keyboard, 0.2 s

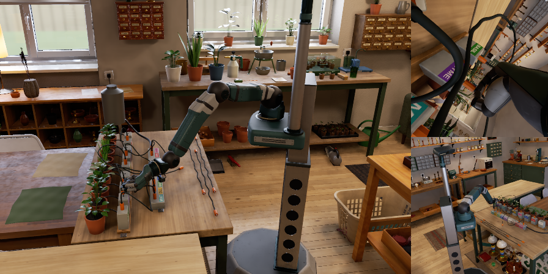R -341 773 1306, -97 22 2, -1 5 -100, 0, tips 18 34 107, 19 49 108, 7 45 62. Base. Camera 909, 0 39 92, 100 -1 0

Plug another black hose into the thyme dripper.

> f4
